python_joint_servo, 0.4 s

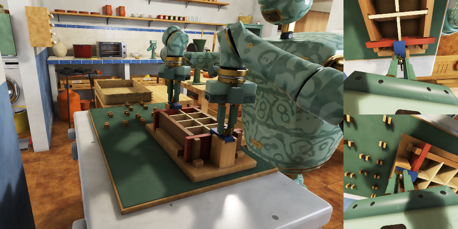R joints 98 35 -69 113 -139 139 167, 457 -137 133, 0 1 -100, -60 80 1, 16. L joints 96 43 -66 121 150 -141 -149, 428 177 133, 0 1 -100, -98 21 0, 16. Torso joints 234. Base. Camera 740 632 347, -32 -89 -32, -94 33 4
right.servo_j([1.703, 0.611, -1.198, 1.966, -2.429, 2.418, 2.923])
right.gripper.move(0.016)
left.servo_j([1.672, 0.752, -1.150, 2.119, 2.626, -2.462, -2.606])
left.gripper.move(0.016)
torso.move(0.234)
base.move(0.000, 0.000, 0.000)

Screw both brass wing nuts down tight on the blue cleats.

right.servo_j([1.706, 0.613, -1.199, 1.966, -2.426, 2.416, 2.915])
right.gripper.move(0.051)
left.servo_j([1.679, 0.750, -1.159, 2.114, 2.630, -2.469, -2.606])
left.gripper.move(0.051)
